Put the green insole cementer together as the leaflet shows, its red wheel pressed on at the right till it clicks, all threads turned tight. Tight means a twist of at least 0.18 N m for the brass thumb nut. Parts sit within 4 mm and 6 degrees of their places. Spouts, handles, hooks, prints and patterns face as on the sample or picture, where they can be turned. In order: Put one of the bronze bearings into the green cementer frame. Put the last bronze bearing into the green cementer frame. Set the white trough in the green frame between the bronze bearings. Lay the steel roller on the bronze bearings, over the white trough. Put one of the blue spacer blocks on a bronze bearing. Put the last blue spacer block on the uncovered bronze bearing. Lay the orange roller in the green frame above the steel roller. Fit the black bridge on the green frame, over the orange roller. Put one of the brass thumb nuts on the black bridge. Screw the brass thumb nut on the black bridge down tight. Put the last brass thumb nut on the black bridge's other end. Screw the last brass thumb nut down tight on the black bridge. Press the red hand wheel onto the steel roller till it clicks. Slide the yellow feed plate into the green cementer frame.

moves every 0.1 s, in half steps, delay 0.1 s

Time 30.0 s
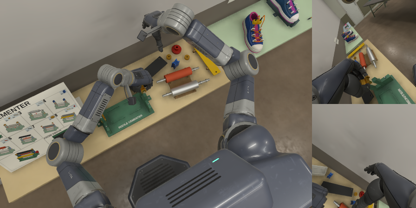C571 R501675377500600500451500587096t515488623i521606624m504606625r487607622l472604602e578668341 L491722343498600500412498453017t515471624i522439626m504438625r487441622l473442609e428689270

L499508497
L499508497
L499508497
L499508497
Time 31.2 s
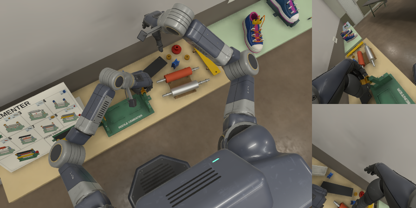C571 R501675377500600500451500587096t515488623i521606624m504606625r487607622l472604602e578668341 L491727343498600500412498453017t516471624i522439626m504438625r488441621l473442609e429691269

L501538498496500503500
L501552498495500502500
L501556498494498503500
L501554498494498503500
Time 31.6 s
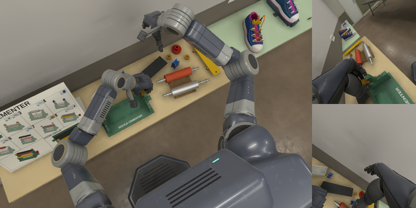C571 R501675377500600500451500587096t515488623i521606624m504606625r487607622l472604602e578668341 L491737343496600497412495453017t516471624i522439626m504438625r488441621l473442609e432695269

L501548498494500503500e516502509
L500536500494500503500
L500524500495500502500
L501512498497500501500
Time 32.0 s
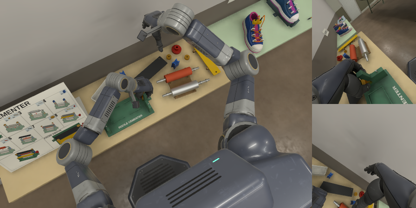C571 R501675377500600500451500587096t515488623i521606624m504606625r487607622l472604602e578668341 L491747344494599491412490453017t516471624i522439625m504438625r488442621l473442609e435695270

Lt500489497i499507498m500501499r500502499
Lt500496499i500502500m500501500r499500500
Lt500501500i500499500m500499500r500499500l500499500
Lt500502500i500498500m500497501r500497500l500497500
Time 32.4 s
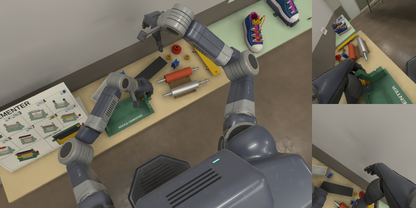C571 R501675377500600500451500587096t515488623i521606624m504606625r487607622l472604602e578668341 L491747344493599490412490453019t516473625i522439626m504439625r487442621l473441609e435695271

Lt500502500i500496500m500496501r500496500l500496500
Lt500503500i500495500m500495500r500495500l500495500
Lt499506500i500492500m500493500r500489501l500491500
Lt499504500l500491500
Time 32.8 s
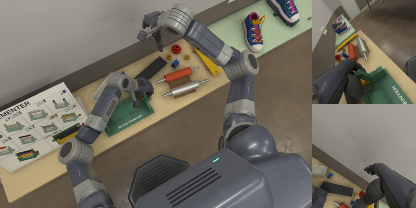C571 R501675377500600500451500587096t515488623i521606624m504606625r487607622l472604602e578668341 L491748344493599490412489453029t516476625i522433626m504433625r488435621l473435609e435695271

Lt499502500i499496500m500496500l500491500
Lr500498500
Lt500499500
hold
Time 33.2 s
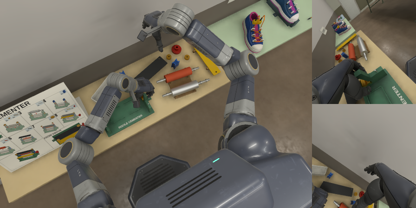C571 R501675377500600500451500587096t515488623i521606624m504606625r487607622l472604602e578668341 L491748344493599490412490453034t515478625i521429626m504429626r488428622l473426609e435695271

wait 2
L499476497
R497500496t500504501i500496501m500496500r500496500l500497502 L499448497
R486512492500496500500t500512501i500488501m500488500r500488500l500491505 L499420497
R471528486500494500500t500510501i500488501m500488500r500488500 L498402495e483458518
